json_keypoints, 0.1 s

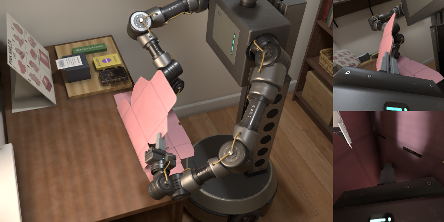R 501 51 796, 75 31 -59, -55 -21 -81, 0. L 498 261 914, -32 -93 19, -81 17 -56, 2. Base. Camera 872 1308 2096, -26 -68 -69, -94 34 2
{"right": {"points": [410.8, 14.7, 866.8, 506.1, 53.5, 804.2, 495.2, 49.2, 788.0]}, "left": {"points": [537.1, 372.3, 891.5, 489.4, 262.8, 907.7, 507.6, 259.1, 920.2]}, "base": [0.0, 0.0, 0.000]}

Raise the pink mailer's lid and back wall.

{"right": {"points": [413.6, 14.1, 862.1, 508.4, 51.7, 798.0, 497.0, 47.2, 781.8]}, "left": {"points": [538.9, 370.4, 888.4, 488.7, 262.0, 903.8, 504.9, 258.1, 915.4]}, "base": [-0.1, 0.0, 0.000]}
